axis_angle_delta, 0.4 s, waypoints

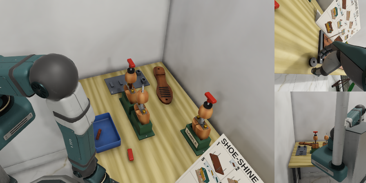R 82 -456 799, -24 -9 -97, 37 -93 0, 50, tips 15 15 124, 21 80 126, 4 79 125. Base. Camera -187 -633 1687, 65 31 -69, 46 -89 4

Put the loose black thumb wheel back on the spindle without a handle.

position: 0.1 0.1 -2.2; rotation: -0.02 -0.68 -0.73 1.2; gripper: 4.2; thumb: 0.0 0.5 -0.1; index: 0.0 -0.7 -0.1; middle: 0.0 -0.3 -0.1
base: 0.0 0.0 0.0
